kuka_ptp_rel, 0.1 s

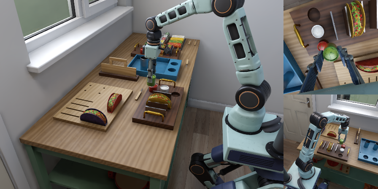R joints 23 23 -2 95 1 60 -24, 485 -208 133, 1 0 -100, 3 100 0, 47. Torso joints 220. Base. Camera 256 840 707, 22 -81 -54, -96 -27 2

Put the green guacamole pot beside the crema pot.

PTP_REL {A1 1.29, A2 -2.77, A3 -0.51, A4 3.48, A5 0.06, A6 -0.73, A7 -1.86}
GRIP(43.1)
